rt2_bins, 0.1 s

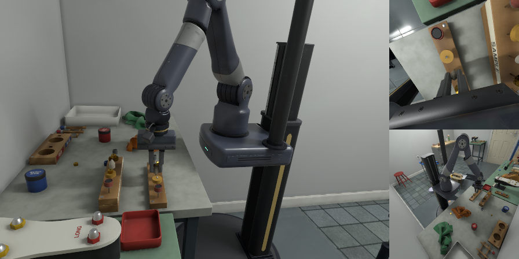R 375 202 863, 0 0 -100, 100 -5 0, 16. Base. Camera 430 864 1242, -23 -91 -35, -97 22 8

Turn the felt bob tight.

0 128 128 128 128 128 86 232 128 128 128
